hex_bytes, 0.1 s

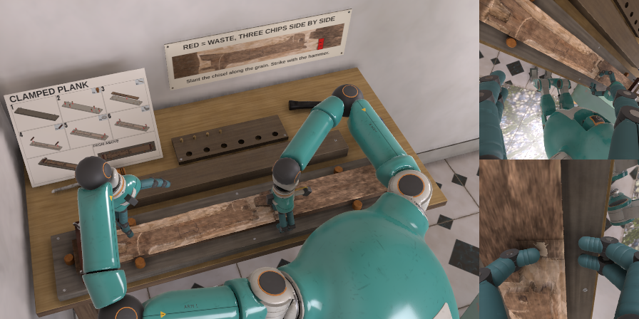R 121 1360 913, -2 100 5, 29 5 -95, 43, tips 0 -31 130, 12 30 133, -12 30 133. L -224 1115 779, 32 91 27, 63 -42 65, 126, tips 0 75 145, 12 -74 147, -12 -75 147. Base. Camera 1376, 0 77 64, 100 0 0

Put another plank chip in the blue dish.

800800800800800800B208008207E28007DD7EA8007E07EC800800800800800800000800800800800800800800800800800800800
